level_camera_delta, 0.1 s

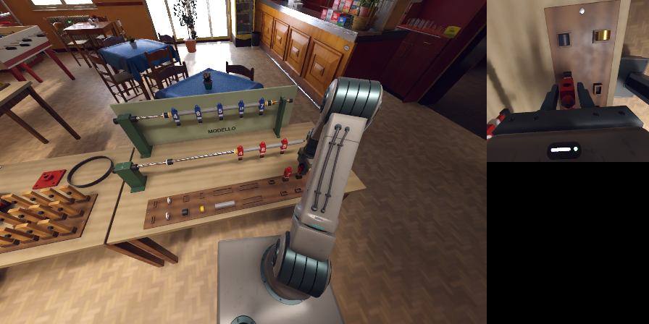R 313 685 529, -1 100 0, 22 0 -98, 36. Base. Camera 765, 0 76 65, 100 0 0

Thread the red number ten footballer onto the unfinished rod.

R500500500500500500464 B500500500
